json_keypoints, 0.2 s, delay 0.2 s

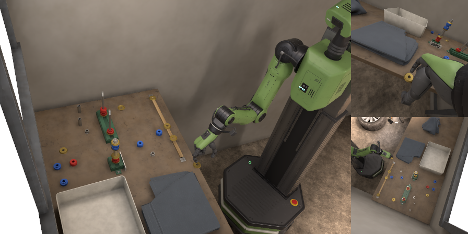R 531 -135 840, 1 26 -96, 94 -33 -8, 42, tips 15 8 119, 15 86 121, 6 44 74, -10 40 66. Base. Camera 1350 406 2109, -50 -46 -73, -76 64 11
{"arm": {"points": [529.1, -166.8, 956.0, 501.4, -125.1, 842.7, 559.6, -145.3, 837.9], "thumb": [15.3, 7.9, 119.4], "index": [15.0, 85.8, 121.1], "middle": [6.3, 43.6, 74.1], "ring": [-10.0, 40.5, 66.0]}, "base": [0.0, 0.0, 0.000]}

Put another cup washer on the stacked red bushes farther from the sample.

{"arm": {"points": [538.8, -174.7, 933.7, 537.0, -134.9, 818.4, 577.9, -150.7, 820.7], "thumb": [15.8, 19.0, 107.1], "index": [15.9, 74.9, 109.2], "middle": [6.3, 43.7, 73.8], "ring": [-10.0, 40.7, 65.8]}}
